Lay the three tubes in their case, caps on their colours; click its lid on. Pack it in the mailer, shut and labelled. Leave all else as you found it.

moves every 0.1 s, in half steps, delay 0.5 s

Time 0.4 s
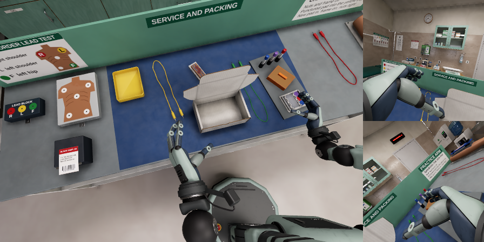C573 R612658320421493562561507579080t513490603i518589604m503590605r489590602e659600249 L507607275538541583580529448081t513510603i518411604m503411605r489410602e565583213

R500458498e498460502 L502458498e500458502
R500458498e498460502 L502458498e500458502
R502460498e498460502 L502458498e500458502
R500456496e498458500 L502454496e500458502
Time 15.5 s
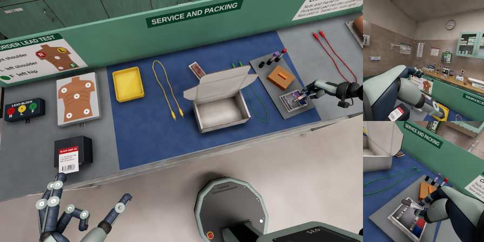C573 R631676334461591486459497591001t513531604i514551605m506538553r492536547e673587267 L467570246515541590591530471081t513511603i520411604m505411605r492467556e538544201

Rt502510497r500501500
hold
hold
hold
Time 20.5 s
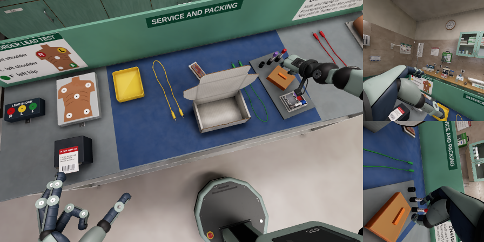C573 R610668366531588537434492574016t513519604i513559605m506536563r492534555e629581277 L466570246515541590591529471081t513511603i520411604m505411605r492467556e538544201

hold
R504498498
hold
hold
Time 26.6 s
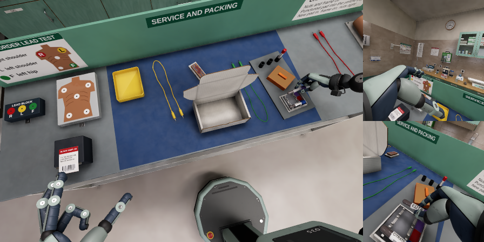C573 R628678344457589483462499593002t513529604i513548605m506538553r492536547e668594273 L467570246515541590591530471081t513511603i520411604m505411605r492467556e538545201

hold
hold
hold
R496496498
hold
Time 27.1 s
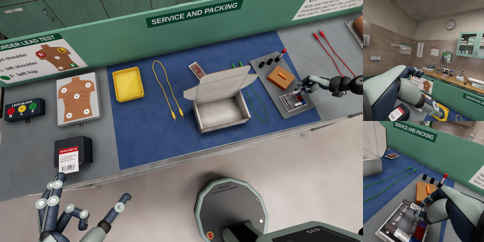C573 R628679343454587482464500593002t513529604i513548605m506538553r492536547e670597273 L466570246515541590591529471081t513511603i520411604m505411605r492467556e538545201

hold
R498498496
hold
R498500498
R498506498500496500500
R500516496500492498500
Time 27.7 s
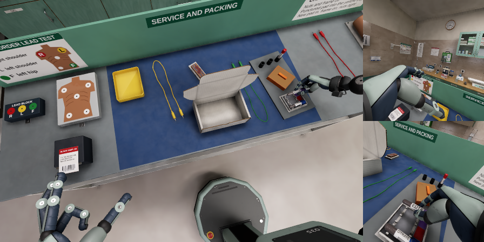C573 R628679343454587482464500593002t513529604i513548605m506538553r492536547e670597273 L467570246515541590591529471081t513511603i520411604m505411605r492467556e538545201

R500524498500492498500
R498524498500492498500
R500522496
R500516496
R500506498
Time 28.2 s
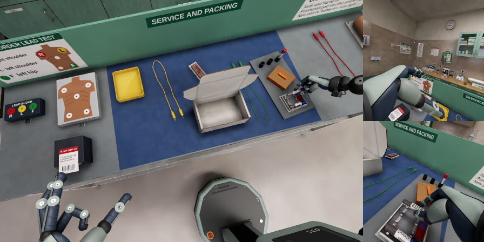C573 R628680343454587481463500593002t513529604i513548605m506538553r492536547e670597273 L467570246515541590591530471081t513511603i520411604m505411605r492467556e538545201

Rt501508498i501493498
Rt500503499i500498499
Rt500499500i500501500
hold
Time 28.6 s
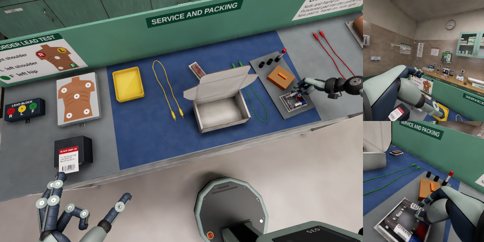C573 R628685343457588479458501591002t513529604i513548605m506538553r492536547e668601275 L467570246515542590591529471081t513511603i520411604m505411605r492467556e538545201

Rt500499500
Rt500499500i500501500
Rt501498500i500502500
hold
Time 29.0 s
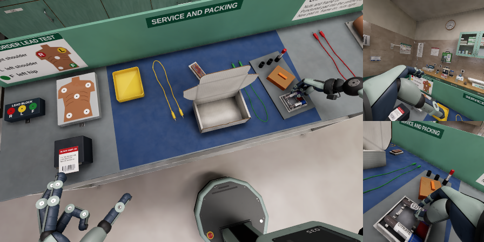C573 R628686343457588479458501591002t513528604i513549605m506538553r492536547e668602275 L467570246515541590591529471081t513511603i520411604m505411605r492467556e538545201

Rt500499500i500502500m500499502r500499502
Rm500500504r500498505
Rm500499507r500498505
Ri499501500r500499505
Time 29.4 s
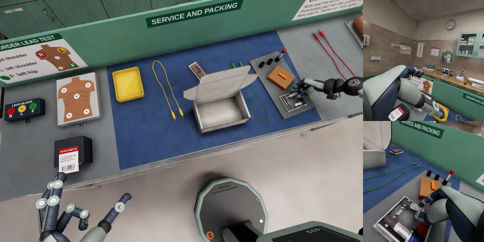C573 R628686343457588479458501591005t513526604i513550605m506538553r492536547e668602275 L467570246515541590591529471081t513511603i520411604m505411605r492467556e538545201

Rm499501503r500500504
R498496496m500500502r500500503
R498484496m500500502
R498468500502498496500t499498500i500502500r500500501
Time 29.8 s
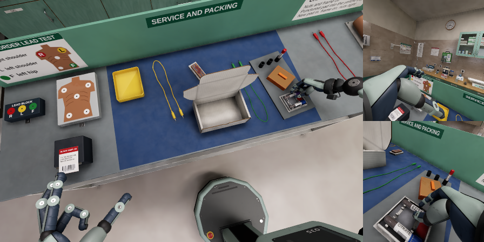C573 R628686343457588479458501591007t513525604i513553605m506537555r492535549e668602275 L467570246515541590591529471081t513511603i520411604m505411605r492467556e538545201

R490450514512494484500t499494500i500506500m500500502
R482438528524490470500
R474436538534486458500
R472444546538484452500
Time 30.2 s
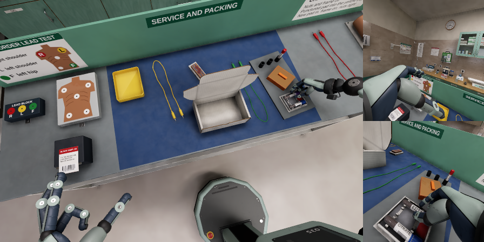C573 R628686343457588479458501591008t513525604i513554605m505537560r492534554e668602275 L467570246515541590591529471081t513511603i520411604m505411605r492467556e538545201

R470460552538484450500
R470474556538484450500
R472488562538484450500
R475498566538484450500
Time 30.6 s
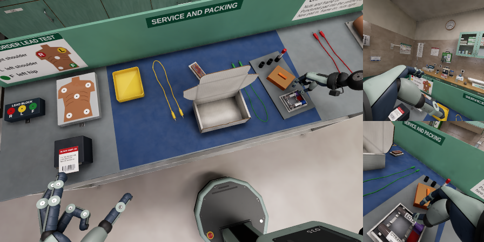C573 R627677346468593485454498589014t512521604i513558605m506537562r492534555e664593275 L467570246515541590591530471081t513511603i520411604m505411605r492467556e538545201

R473506568538484452500
R471512566540484452500
R470520562538484452500
R472524554536486456500
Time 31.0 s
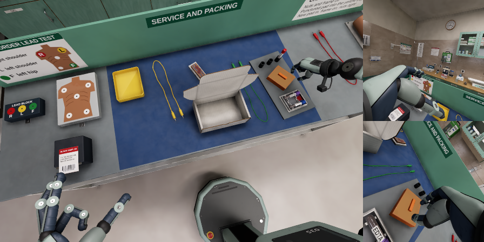C573 R622668358504599511442493581016t512519604i513560605m506537563r492534555e647583276 L466570246515541590591529471081t513511603i520411604m505411605r492467556e538545201

R478522540528490466500
R488514524518494478500
R496506510510496488500
hold
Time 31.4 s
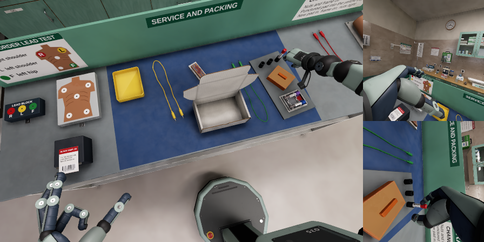C573 R617669374535585540431495572016t512519604i513560605m506537563r492534555e628589281 L466570246515541590591529471081t513511603i520411604m505411605r492467556e538545201

R502498498
hold
hold
hold
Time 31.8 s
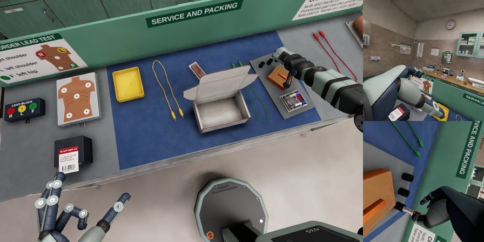C573 R612673385551563559424500565016t512519604i513560605m506537563r492534555e617601283 L466570246515542590591529471081t513511603i520411604m505411605r492467556e538545201

hold
hold
R504498496
hold
R502498498
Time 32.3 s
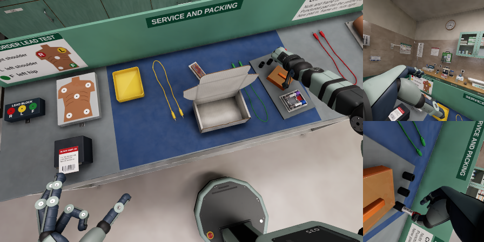C573 R612673385551561560424500565016t512519604i513560605m506537563r492534555e616602283 L466570246515541590591529471081t513511603i520411604m505411605r492467556e538545201

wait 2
R506506504t500501500
R512514512t501505499i501495499m500500499r500500499
R518520518t500501500i500499500r500500501
R522520522t500502500i500499500r500500501
R520520520t500505499i500496499m500500499r500500499
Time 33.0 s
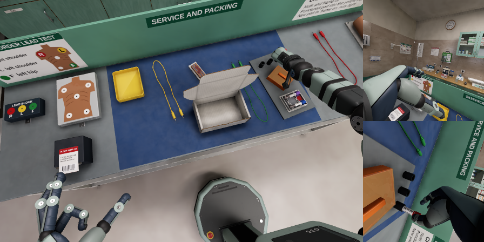C573 R612673385551561560424500565016t512519604i513560605m506537563r492534555e616602283 L466570246515541590591529471081t513511603i520411604m505411605r492467556e538545201

R514516516t500499500i499500500m500500501r500500499
R508508508
Rt500497501i500502501r500500501
hold
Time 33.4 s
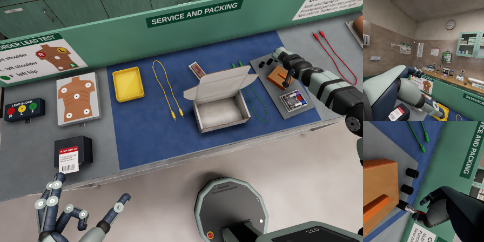C573 R615676388551562560424500565013t513522604i513558605m506537562r492534556e618607284 L466570246515541590591529471081t513511603i520411604m505411605r492467556e538545201

Rt500501500i500499500
Rt500504500i500495500
Rt500506500i500495500
Ri500495500
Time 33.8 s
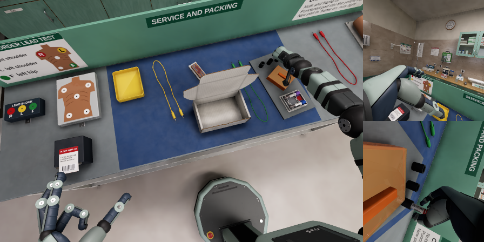C573 R618680392551562560424500565013t512522604i512558605m506536562r492534555e620616285 L466570246515541590591529471081t513511603i520411604m505411605r492467556e538545201

Rt500504500i500495500
Rt500504500i500495500
Rt500504500i501494500
Rt500501499i500497499
Rt501505498i501494498m500500499r500500499
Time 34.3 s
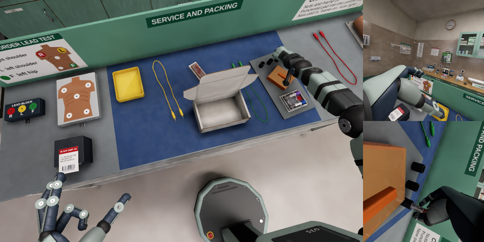C573 R617680392551561560424500565007t512525604i513554605m506537563r492534556e621616285 L466570246515541590591529471081t513511603i520411604m505411605r492467556e538545201

Rt501510496i502490496m500500497r500500497
Rt501512496i502490496
Ri502489496m500500497r500500497
Rm500500497
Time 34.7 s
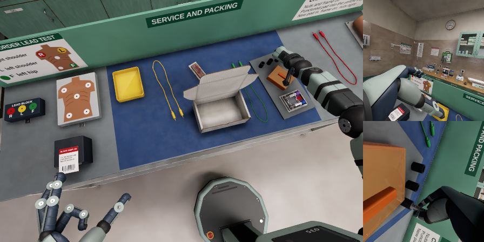C573 R617680392551561560424500565003t513528605i513550606m506537563r492534556e620616285 L466570246515541590591529471081t513511603i520411604m505411605r492467556e538545201

Rr500500498
Rm500500497r500500498
R502494496
R502482496m500500497r500500498
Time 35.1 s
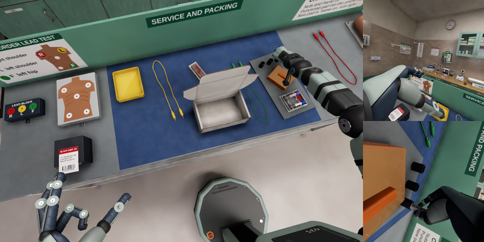C573 R617680392551561560424500565001t513529604i514548605m506537560r492534553e620616285 L466570246515541590591529471081t513511603i520411604m505411605r492467556e538545201

R500466496
R500450496
R502440492498502504500t501511497m500501498r500501498
R510446470488506518500
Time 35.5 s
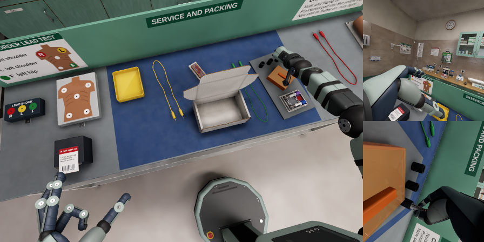C573 R617680392551561560424500565001t513529604i514549605m506537557r492534550e620616285 L466570246515541590591529471081t513511603i520411604m505411605r492467556e538545201

R516456444476512532500
R523472424468516542500e558414482
R523486416464518550500i501490496r500501500
R525500414464518552500
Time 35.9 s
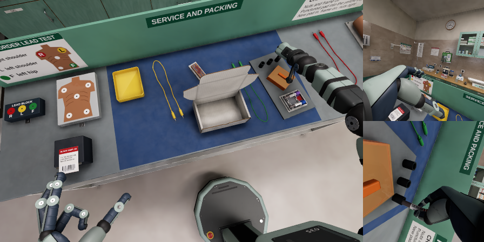C573 R618672392551562560424500565001t513529604i514548605m506537554r492534549e620610285 L466570246515541590591529471081t513511603i520411604m505411605r492467556e538545201

R527508414464518552500
R525512414462518552500
R525512414462518552500
R525518416464518550500
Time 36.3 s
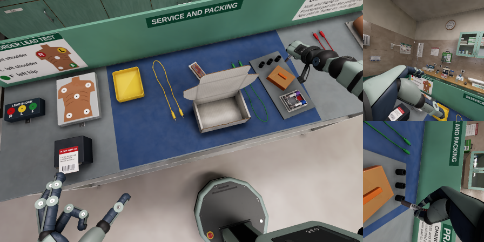C573 R621665379538582543431494572002t512529604i514548605m506538553r492535547e627592282 L466570246515541590591529471081t513511603i520411604m505411605r492467556e538545201

R525528420464518550500
R523540428464516550500
R521550436466516548500
R516544452474512536500
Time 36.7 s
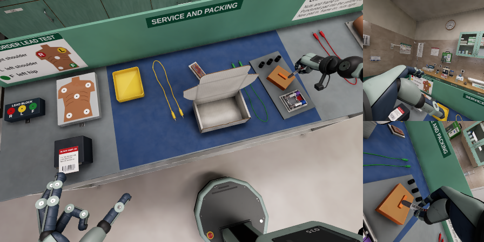C573 R625667360506599515445491583002t512529604i513548605m506538553r492536547e646582276 L466570246515541590591529471081t513511603i520411604m505411605r492467556e538545201

R510530468482508524500
R504512484492504512500
hold
Rt503511497
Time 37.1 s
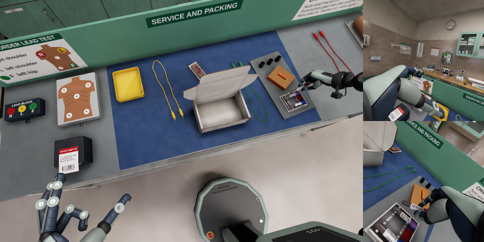C573 R629674343469595490458496591002t512529604i513548605m506538553r492536547e665586271 L466570246515541590591529471081t513511603i520411604m505411605r492467556e538545201

hold
hold
hold
hold
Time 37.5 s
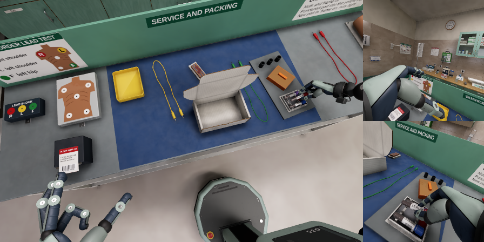C573 R631680337454587482464500593002t512529604i513548605m506538553r492536547e673594270 L467570246515542590591530471081t513511603i520411604m505411605r492467556e538545201

R498498498
R496498498
hold
hold
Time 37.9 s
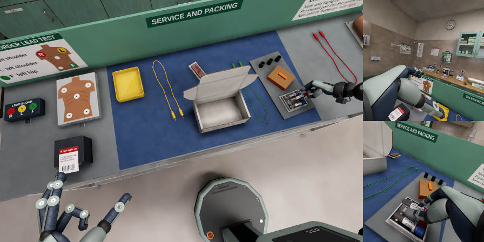C573 R631680337454587482464500593002t514529604i513548605m506538553r492536547e673594270 L467570246515541590591529471081t513511603i520411604m505411605r492467556e538545201

hold
R498512498500494500500
R498528500498490498500
R500530500498492498500
R500524498500496500500
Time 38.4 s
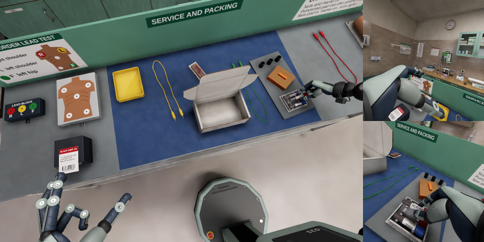C573 R630680337454587482464500593002t514529605i513548605m506538553r492536547e673594270 L467570246515541590591529471081t513511603i520411604m505411605r492467556e538545201

R500512496t501512496
Rt500509497i501493498
Rt500503499i500498499
R498498498t501500500i500500499
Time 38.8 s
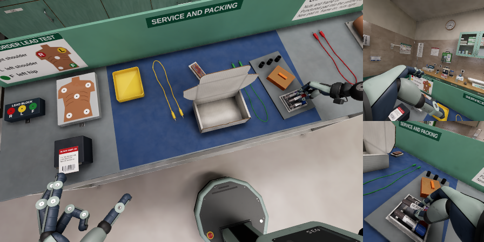C573 R630684337456587479459501591002t514529605i513548605m506538553r492536547e672597271 L467570246515541590591530471081t513511603i520411604m505411605r492467556e538545201

Rt501499500i500500499
Rt501499500i500501500
Rt500499500
Rt500497500i500503500
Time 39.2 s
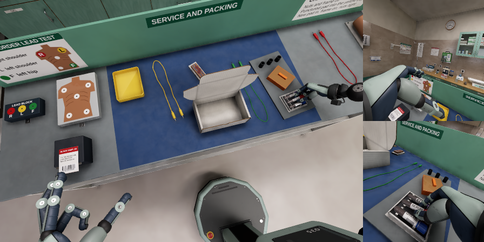C573 R630686337456587479459501591002t513529604i513549605m506538553r492536547e672599273 L467570246515541590591530471081t513511603i520411604m505411605r492467556e538545201

Ri500502500
Rt500498500m500499502r500499502
Ri500501501m500500504r500499504
Rm500499503r500499505
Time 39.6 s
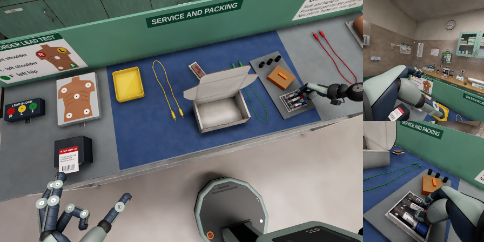C573 R630686338456587479459501591005t514527605i513551605m506538553r492536547e672600273 L467570246515541590591529471081t513511603i520411604m505411605r492467556e538545201

Rm500500502
Ri499501500m500500502
hold
Rm500500502
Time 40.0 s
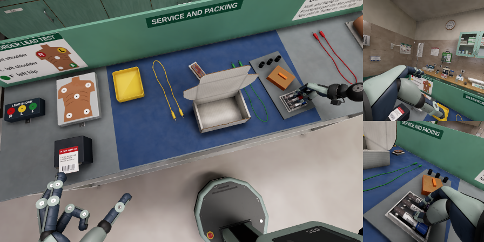C573 R630686337456587479459501591008t513524605i513553605m506537554r492535548e672599273 L467570246515541590591529471081t513511603i520411604m505411605r492467556e538545201

hold
R500496498
R500486498
R498472498
R498452498t499500500m499500502r500500501
R498438496m499499503r500499502
R498446496
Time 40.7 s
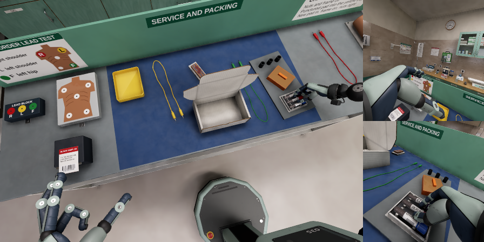C573 R630686337456587479459501591008t513524605i513553605m506537558r492534553e672599273 L467570246515541590591529471081t513511603i520411604m505411605r492467556e538545201

R498462498m500500502r500500502
R500482498
hold
R500498498
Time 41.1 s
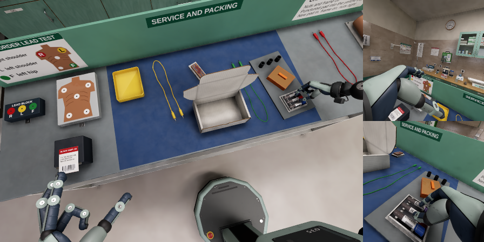C573 R630681338456587479459501591008t513524605i513554606m506537559r492534553e672596271 L467570246515542590591529471081t513511603i520411604m505411605r492467556e538545201

hold
hold
hold
Rt500499500i500502500m500500501
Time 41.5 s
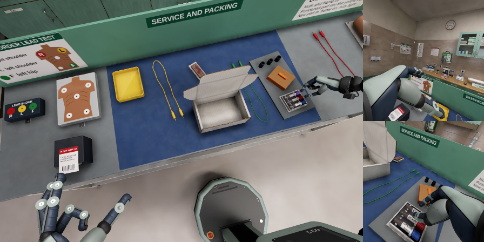C573 R630673337456587479459501591008t513524605i513554606m505536562r492534555e673590269 L466570246515541590591529471081t513511603i520411604m505411605r492467556e538545201

Rt500492502i500511502m500501509
Rt500480502i503522502m499510528
Rt500471499i506528499m499534539
Rt500474497i506523497m499545532
Ri505514497m501536515
Rm501523501
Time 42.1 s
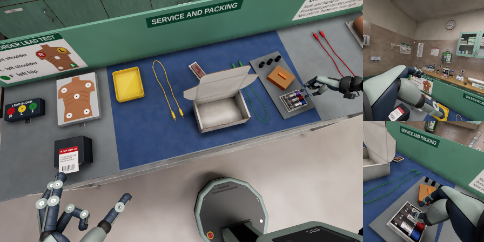C573 R630672337456587479459501591009t513524605i513554606m505536562r492534556e673590268 L467570246515541590591529471081t513511603i520411604m505411605r492467556e538545201

Rm501512499
hold
hold
hold
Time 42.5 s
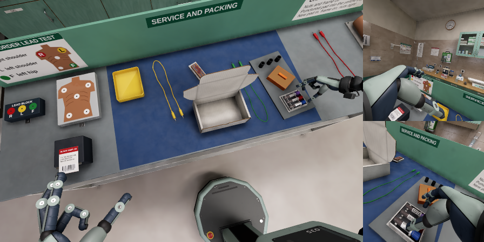C573 R630673337456587479459501591065t512497605i518583606m504565603r492534556e673590268 L467570246515541590591529471081t513511603i520411604m505411605r492467556e538545201

hold
hold
R494498504500508496500t500505501i500496501m500499500
R490500512500518490500t500508501i500493501m500496500
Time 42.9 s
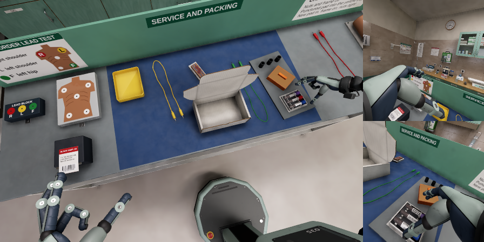C573 R630673337456587479459501591080t512490603i520589604m505589605r492534556e673590268 L467570246515541590591529471081t513511603i520411604m505411605r492467556e538545201

R482500522498534484500t500511501i500490501m500492500
R476500532496546478500t500511500i500490500m500490500
R472498536496552474500t500511500i500490500m500489500
R472498538498554474500t500511500i500490500m500489500
R472500538498554474500t500511500i500489500m500489500
R474502538498554474500t500511500i500489500m500489500
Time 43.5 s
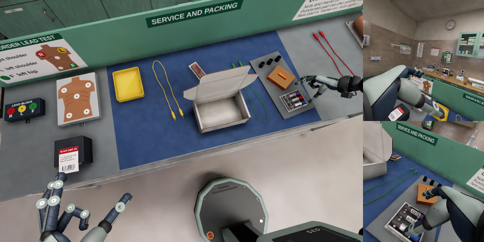C573 R630673339457589482464502593080t512494604i520585605m505588605r492534556e671588269 L467570246515541590591530471081t513511603i520411604m505411605r492467556e538545201

R474502540496554474500t500504500m500489500
R474502540496554474500t500503500i500495500m500495500
R474502540498554474500t500503500i500496500m500495500
R476500536498550474500m500496500
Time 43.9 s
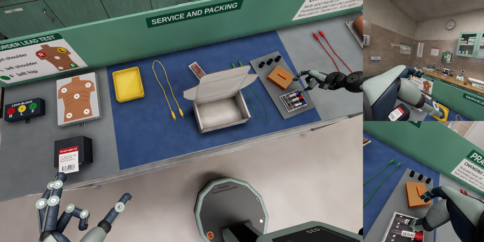C573 R625673347468595493501508600053t512508605i520572605m505575605r492534556e657581273 L466570246515541590591529471081t513511603i520411604m505411605r492467556e538545201

R480500526498538480500m500497499
R486500516500526488500t501507498i499496499m500496498r500500498
R496498506500514494500t500501500i500499500m500499500r500499500
R502498500i500501500m500501501
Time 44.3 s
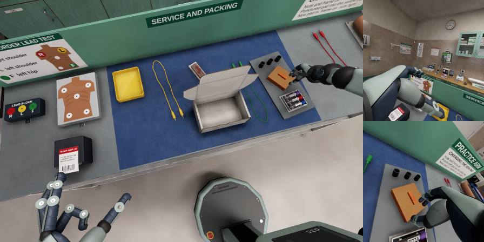C573 R620674357485599499541507591032t513516605i520561605m505562606r492534556e633584278 L466570246515541590591529471081t513511603i520411604m505411605r492467556e538545201

Rr500500501
hold
hold
hold
